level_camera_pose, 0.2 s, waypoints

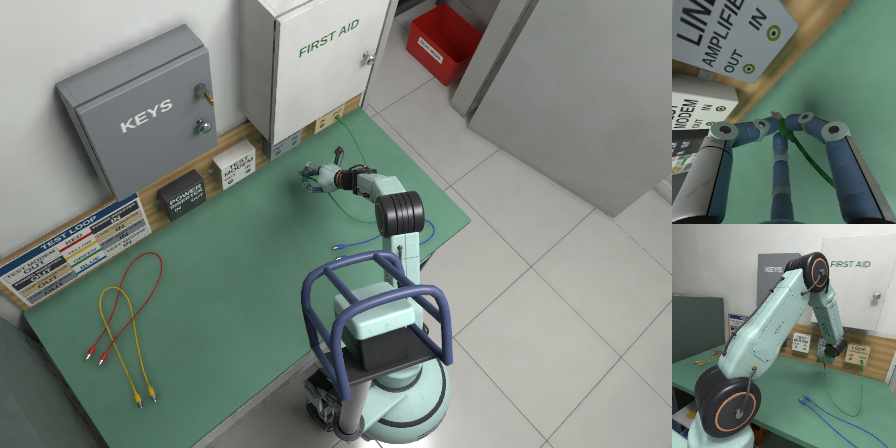R 113 1541 950, -62 65 43, 57 75 -32, 11, tips 0 -15 143, 13 3 145, -13 2 145. Base. Camera 1677, 12 89 45, 99 -13 0
R528885487438565543557575468011t500500500i500500500m500500500 B500500500

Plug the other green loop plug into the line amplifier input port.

R530885498444564553550577460000i491500496m510500496
